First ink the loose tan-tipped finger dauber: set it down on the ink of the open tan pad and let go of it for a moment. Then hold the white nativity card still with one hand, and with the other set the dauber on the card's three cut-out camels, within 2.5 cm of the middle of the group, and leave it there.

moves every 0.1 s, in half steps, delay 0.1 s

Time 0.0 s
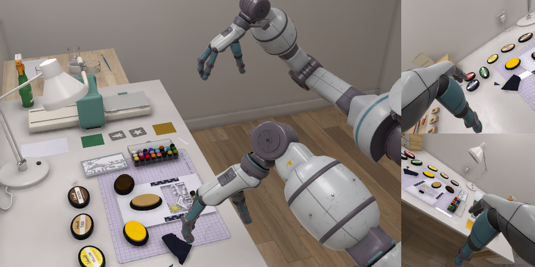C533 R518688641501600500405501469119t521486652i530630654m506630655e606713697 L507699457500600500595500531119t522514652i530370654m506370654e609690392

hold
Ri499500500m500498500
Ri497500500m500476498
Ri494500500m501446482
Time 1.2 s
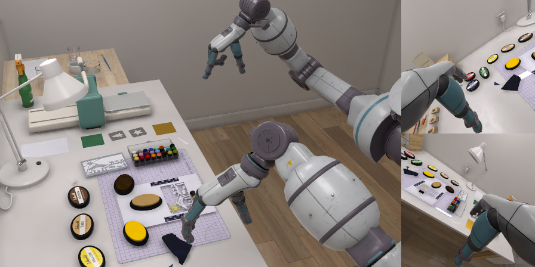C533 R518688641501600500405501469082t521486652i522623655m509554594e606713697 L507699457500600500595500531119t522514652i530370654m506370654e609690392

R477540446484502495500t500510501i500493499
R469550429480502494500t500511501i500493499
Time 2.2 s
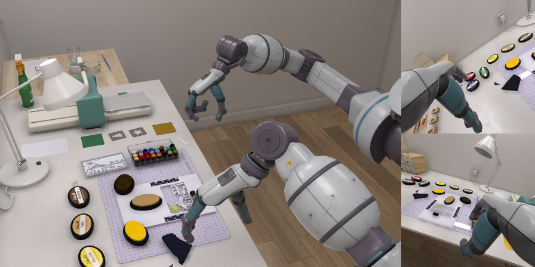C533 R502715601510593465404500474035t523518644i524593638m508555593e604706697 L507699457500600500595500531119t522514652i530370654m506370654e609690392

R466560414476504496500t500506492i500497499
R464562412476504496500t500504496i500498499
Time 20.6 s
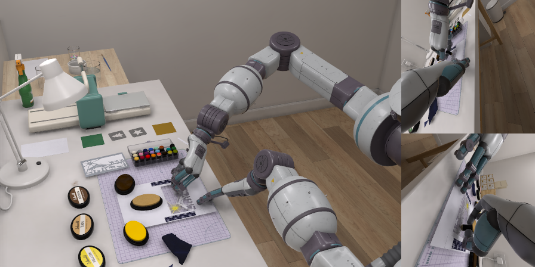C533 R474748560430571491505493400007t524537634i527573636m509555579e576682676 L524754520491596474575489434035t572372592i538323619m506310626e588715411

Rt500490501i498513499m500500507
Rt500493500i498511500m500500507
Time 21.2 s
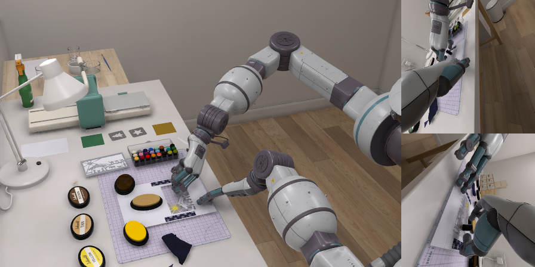C533 R474748560430571491505493400025t524526633i525589635m509554590e576682676 L524754520491596474575489434035t572372592i538323619m506311626e588715411

R516472502 Li501502503
R526458502 L498502500
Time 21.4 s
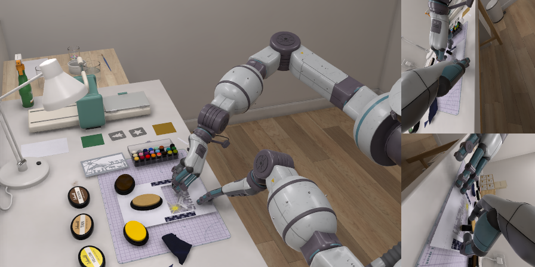C533 R475747560430571491505493400024t524527633i525589635m509554592e576682677 L523754520491596474575489434035t572372592i538323619m506311626e588715411

R536448505 L498498502i501501502
R543438508 L496494504
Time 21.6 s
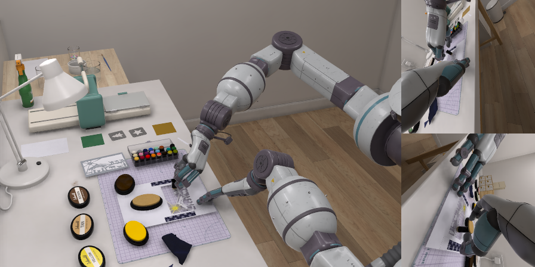C533 R478743560430571491505493400024t524528633i525589635m509554592e579682679 L523754520491596474575489434035t572372592i538323620m506311626e588715411

R549434509 L496490504
R552434507 L496484504
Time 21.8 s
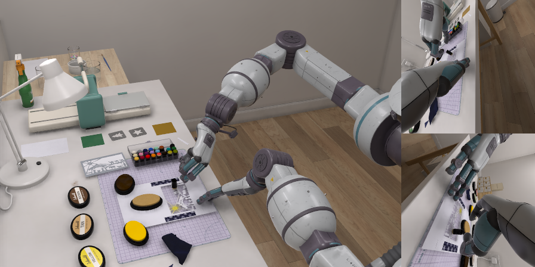C533 R482737561429570491505493400024t524528633i525589635m509554592e582682681 L523753520492596473575488434034t572372592i538323621m507311626e587714411

R548442506 L498476502i499500500m499499499
R538452506 L500468502i499499498
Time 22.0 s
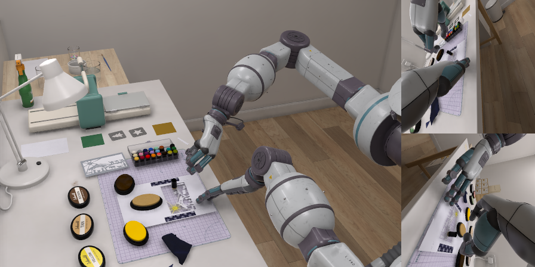C533 R488730562430570491505493400024t524528633i525589635m509554592e586683684 L523752521492596472574487434034t572372592i539324621m507311627e587713412

R526466502 L502462498e498472504
L507458493e502468498
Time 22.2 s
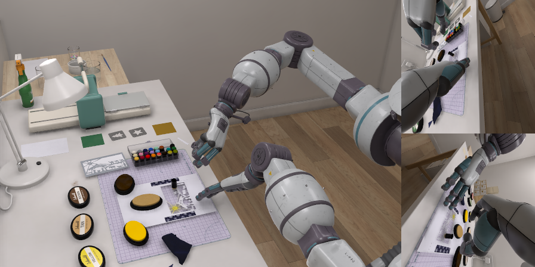C533 R492724562429570491505493400024t524528633i525589635m509554592e589684686 L523749521493596472574487435034t572372592i538324621m506311626e586711413

L518458484
L531460473
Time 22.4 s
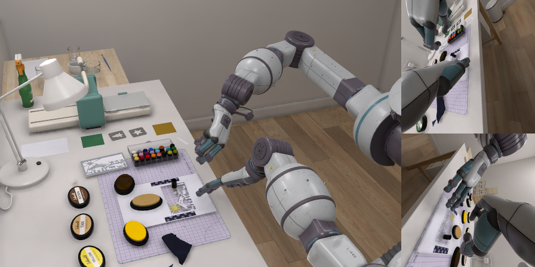C533 R494722562430570491505493400024t524528633i525589635m509554592e590684687 L523744520493596472574487435035t572372592i538323620m506310626e586708412

L537462465
L542468462
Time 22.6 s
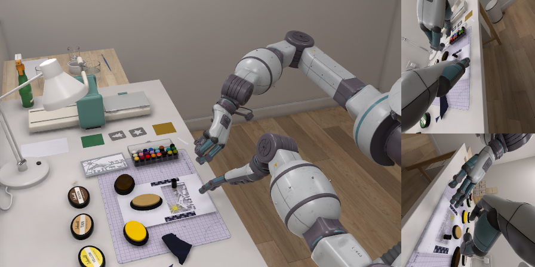C533 R493722562430571491505493400024t524528633i525589635m509554592e590684687 L526740518493596472574487434035t572372592i538323619m506310626e588706410

L541478466
L533482469
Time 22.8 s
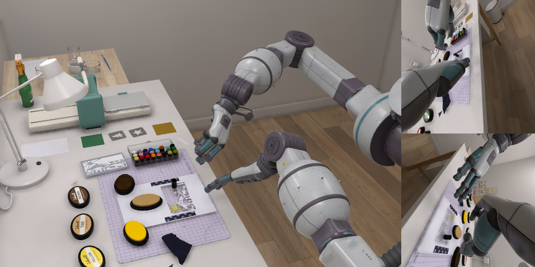C533 R494722562430571491505493400024t524528633i525589635m509554592e590684687 L531736514492596472574487434035t572372592i538323619m506310626e592705406

L522488480498500498500
R500500502 L509494491
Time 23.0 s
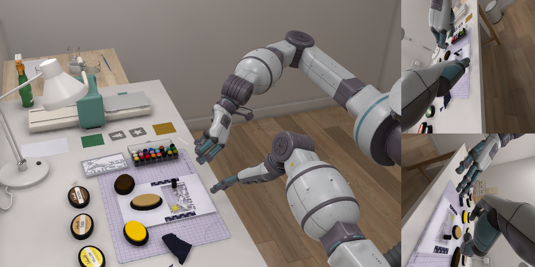C533 R494722562430571491505493400024t524528633i525589635m509554592e590684687 L534734510492596472574487434035t572372592i538323619m506310626e595704403

R500500502
L500500500
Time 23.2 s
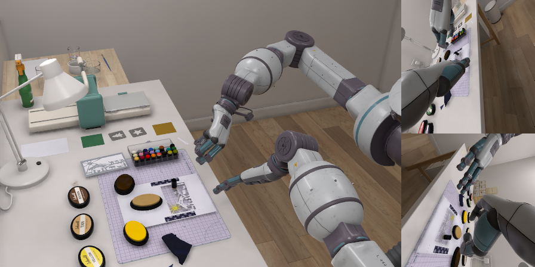C533 R494722562430571491505493400024t524528633i525589635m509554592e590684687 L536734509493596472574486434035t572372592i538323619m506310626e596704402

hold
hold
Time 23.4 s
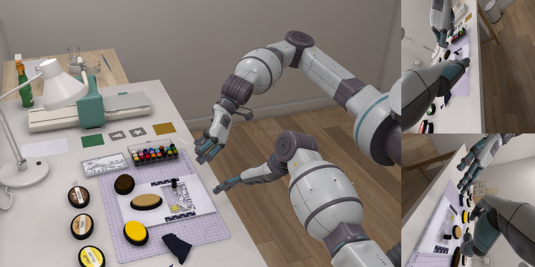C533 R494722562430571491505493400024t524528633i525589635m509554592e590684687 L536734509493596472574486434035t572372592i538323619m506310626e596703402

R500500500
hold
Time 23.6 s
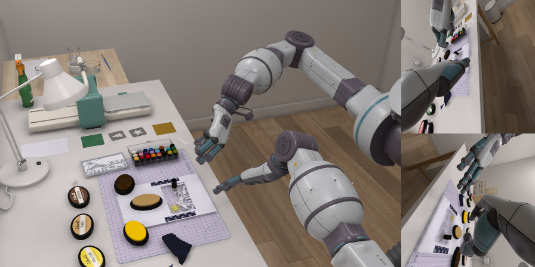C533 R494722562430571491505493400024t524528633i525589635m509554592e590684687 L536734509493596472574486434035t572372592i538323619m506310626e596703402

hold
hold
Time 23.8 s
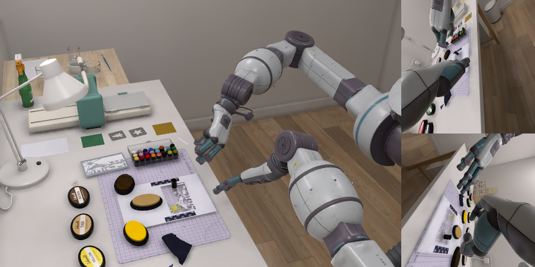C533 R494722562430571491505493400024t524528633i525589635m509554592e590684687 L536734509493596471574486434035t572372592i538323619m506310626e595703402

hold
hold
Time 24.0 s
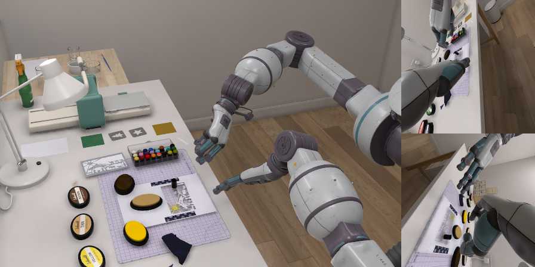C533 R494722562430571491505493400024t524528633i525589635m509554592e590684687 L536734509493596471574486434035t572372592i538323619m506310626e595703402

done
